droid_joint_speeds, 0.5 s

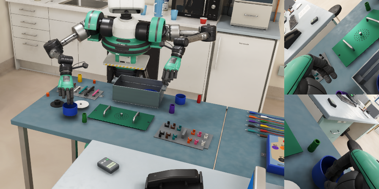R joints 66 41 -57 90 52 -58 21, 639 -144 914, 13 5 -99, 92 38 14, 0, tips 15 40 124, 23 53 126, 7 53 125, -9 40 61, -21 39 55. L joints 45 98 -30 125 88 -57 18, 450 330 1013, 1 1 -100, -96 27 -1, 30, tips 15 -24 124, 24 -70 125, 6 -69 125, -10 -40 66, -22 -39 59. Torso joints 236. Base. Camera 2094 465 1750, -88 -14 -45, -19 98 6

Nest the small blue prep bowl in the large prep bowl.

[0.07, -0.06, 0.02, 0.40, 0.12, -0.23, 0.00, 1.00, 0.000, 0.000, 0.000, 0.000, 0.000, 0.000, 0.000, 0.000, 0.000, -0.002, 0.002, -0.005, -0.001, 0.001, -0.006, 0.00, 0.00, 0.00, 0.00, 0.00, 0.00, 0.00, 0.68, 0.000, 0.000, 0.000, 0.000, 0.000, 0.000, 0.000, 0.000, 0.000, 0.000, 0.000, 0.000, 0.000, 0.000, 0.000, 0.000, 0.000, 0.000, 0.000]
